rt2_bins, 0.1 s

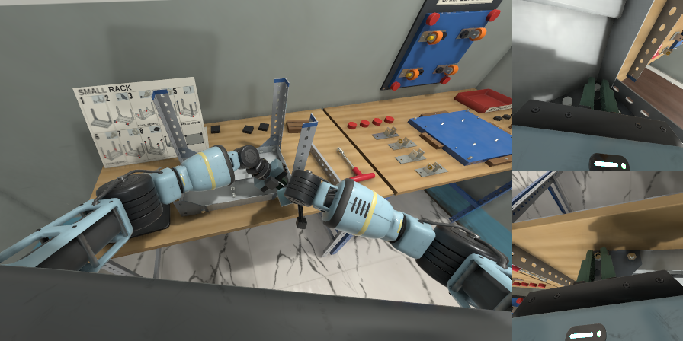R 513 -93 25, 47 -5 -88, -28 94 -21, 12. L 545 -78 24, -2 -74 -68, 20 -67 72, 12. Base. Head 5 49. Camera 142 7 575, 66 5 -75, 8 -100 0

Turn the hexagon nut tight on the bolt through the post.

0 128 127 128 164 139 129 255 128 128 128 128 128 128 255 128 128 128 128 128
